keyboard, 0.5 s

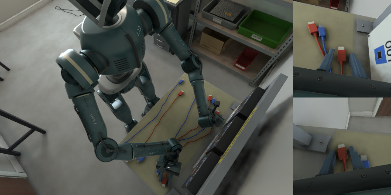R 12 928 23, -22 73 -64, -94 2 34, 35. L 328 924 371, 52 71 47, 68 -1 -73, 39. Base. Camera 945, -7 88 47, 100 8 0

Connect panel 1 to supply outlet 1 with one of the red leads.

R> r1 x25 L> x29
